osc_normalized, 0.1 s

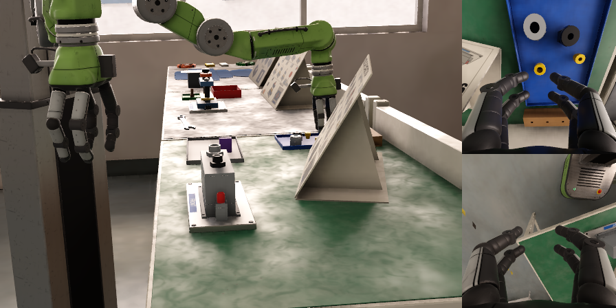R 316 -470 207, 0 0 -100, -11 99 0, 52, tips 18 -34 147, 18 34 146, -18 34 147, -18 -33 146. L 450 480 54, 7 3 -100, -38 93 0, 34, tips 18 25 147, 18 -25 147, -18 -24 147, -18 24 146. Base. Camera 843 -1201 412, -37 90 -24, 93 37 -3

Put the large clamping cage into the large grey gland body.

[0.000, 0.000, 0.000, 0.000, 0.000, 0.000, 0.18, 0.000, 0.000, 0.000, 0.000, 0.000, 0.000, 0.000, 0.000, 0.000, 0.000, 0.000, 0.000, -0.003, -0.001, -0.048, 0.000, 0.000, 0.000, 0.47, 0.000, 0.000, 0.000, 0.000, 0.000, 0.000, 0.000, 0.000, 0.000, 0.000, 0.000, 0.000, 0.000, 0.000, 0.000]
